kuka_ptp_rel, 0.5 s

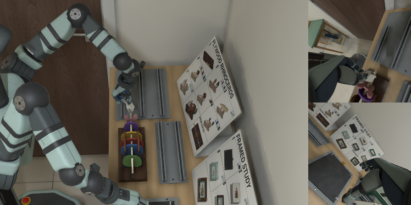R joints 156 -14 -45 126 -45 -4 -11, 455 -308 258, 0 0 -100, 100 0 0, 81, tips 13 -10 103, 18 89 104, 3 90 105, -11 90 102. L joints 128 24 45 98 69 -42 132, 461 206 157, 35 -16 -92, 87 -30 38, 0, tips 13 -33 104, 14 -49 105, 5 -37 58, -8 -34 52. Torso joints 727. Base. Camera 473 -968 1522, 5 65 -76, 100 -7 1

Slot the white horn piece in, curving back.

R: PTP_REL {A1 -0.06, A2 0.02, A3 0.02, A4 -0.07, A5 0.01, A6 0.00, A7 0.04}
L: PTP_REL {A1 -2.35, A2 5.59, A3 5.25, A4 4.56, A5 -1.83, A6 4.52, A7 20.51}
L: GRIP(0.3)
